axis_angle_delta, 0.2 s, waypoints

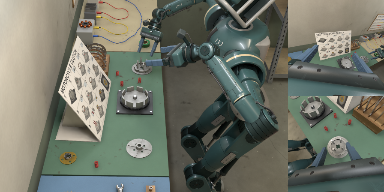R 408 -298 93, 32 57 -76, 88 -48 1, 62. L 383 224 415, 82 -42 -38, -49 -87 -8, 110. Base. Camera 465 1459 1236, -3 -77 -63, -100 1 3

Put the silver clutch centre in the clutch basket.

right position: 0.1 -0.2 -0.6; rotation: -0.61 0.61 -0.51 1.0
left position: 0.0 0.0 0.0
base: 0.0 0.0 0.0
